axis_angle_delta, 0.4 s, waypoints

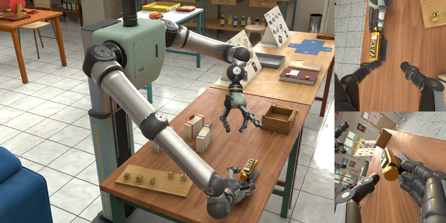R 632 -127 856, -4 99 -16, 59 -11 -80, 41, tips 0 -30 145, 23 29 146, 0 29 146, -23 26 146. L 539 15 976, 24 -52 -82, -97 -5 -26, 38, tips 0 29 145, 23 -103 129, 0 -27 147, -23 -102 129. Base. Camera 1003 -1197 1714, -49 75 -46, 85 53 -3

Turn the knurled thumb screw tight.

right position: 0.2 -3.5 1.6; rotation: -0.37 -0.91 0.17 9.2; gripper: 4.0; thumb: 0.0 0.0 0.0; index: 0.0 0.0 0.0; middle: 0.0 -0.1 0.0; ring: 0.0 0.5 0.0
left position: 0.1 -0.1 -0.1; gripper: 3.8; thumb: 0.0 0.0 0.0; index: 0.0 0.0 0.0; middle: 0.0 0.0 0.0
base: 0.0 0.0 0.0
